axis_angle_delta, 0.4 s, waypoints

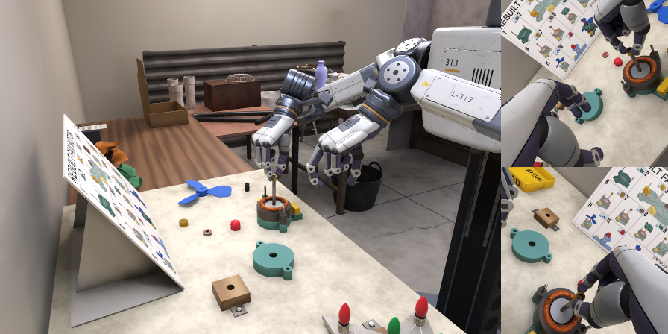R 589 -105 127, 2 14 -99, 96 26 6, 2, tips 15 35 124, 16 59 126, 7 44 68, -10 42 60, -21 40 54. L 528 46 162, 0 0 -100, -94 34 0, 50, tips 15 -14 124, 24 -80 125, 6 -80 125, -10 -40 66, -21 -40 59. Base. Camera 942 578 462, -36 -85 -38, -92 40 -2

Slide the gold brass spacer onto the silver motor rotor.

right position: 0.0 0.0 -1.4; gripper: 0.0; thumb: 0.1 0.5 -0.1; index: 0.1 -0.5 -0.1; middle: 0.0 0.0 0.0; ring: 0.0 0.0 0.0; little: 0.0 0.0 0.0
left gripper: 5.0; thumb: 0.0 0.0 0.0; index: 0.0 0.0 0.0; middle: 0.0 0.0 0.0; ring: 0.0 0.0 -0.1; little: 0.0 0.0 -0.1
base: 0.0 0.0 0.0
